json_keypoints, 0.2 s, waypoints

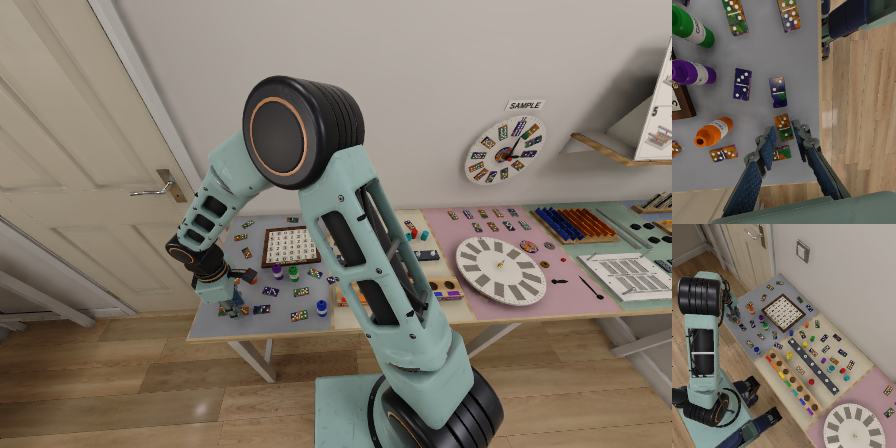R 298 394 887, 0 0 -100, -98 -18 0, 31. Base. Head -3 45. Camera 1 131 1500, 71 -4 -71, -5 -100 0
{"arm": {"points": [297.9, 393.5, 1006.7, 322.6, 398.7, 886.7, 272.6, 389.5, 886.8]}, "base": [0.0, 0.0, 0.000], "head": [-0.053, 0.785]}

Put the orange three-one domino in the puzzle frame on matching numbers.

{"arm": {"points": [297.9, 393.5, 996.7, 322.5, 398.9, 876.7, 272.6, 389.2, 876.8]}, "base": [-0.1, -0.2, 0.000]}
